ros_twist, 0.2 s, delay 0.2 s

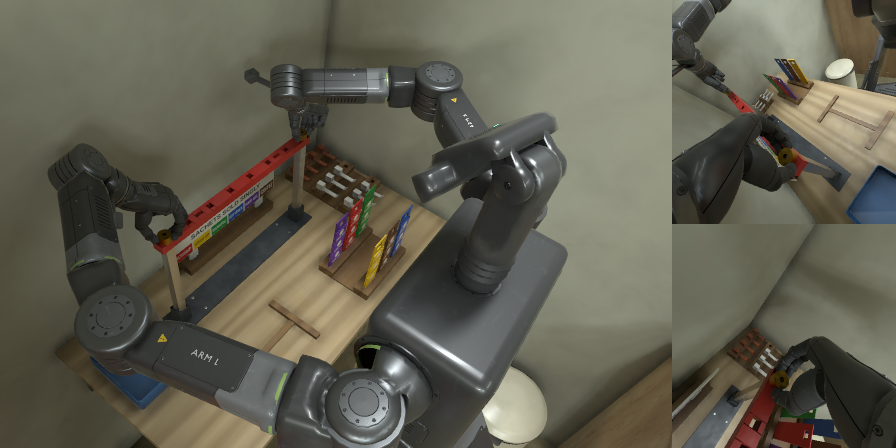R 544 -352 311, 0 0 -100, 12 -99 0, 20, tips 14 30 124, 23 66 125, 6 64 125, -10 43 56, -22 41 51. L 543 81 313, -1 0 -100, 39 92 0, 20, tips 15 -30 124, 24 -64 125, 7 -65 125, -10 -43 56, -22 -42 51. Base. Camera -45 472 1127, 32 -59 -74, -80 -59 11

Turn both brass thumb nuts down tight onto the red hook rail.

right_twist: {linear: {x: -0.004, y: 0.001, z: 0.002}, angular: {x: 0.00, y: 0.00, z: 0.00}}
right_gripper: {position: 0.005}
right_thumb: {thumb_x: 0.004, thumb_y: -0.024, thumb_z: 0.012}
right_index: {index_x: 0.000, index_y: 0.009, index_z: 0.005}
right_middle: {middle_x: 0.001, middle_y: 0.005, middle_z: 0.003}
right_ring: {ring_x: 0.000, ring_y: 0.000, ring_z: 0.000}
right_little: {little_x: 0.000, little_y: 0.000, little_z: 0.000}
left_twist: {linear: {x: -0.004, y: 0.002, z: 0.004}, angular: {x: -0.01, y: 0.02, z: -0.01}}
left_gripper: {position: 0.005}
left_thumb: {thumb_x: 0.000, thumb_y: 0.000, thumb_z: 0.000}
left_index: {index_x: 0.000, index_y: 0.000, index_z: 0.000}
left_middle: {middle_x: 0.000, middle_y: 0.000, middle_z: 0.000}
left_ring: {ring_x: 0.000, ring_y: 0.000, ring_z: 0.000}
left_little: {little_x: 0.000, little_y: 0.000, little_z: 0.000}
cmd_vel: {linear: {x: 0.000, y: 0.000}, angular: {z: 0.00}}
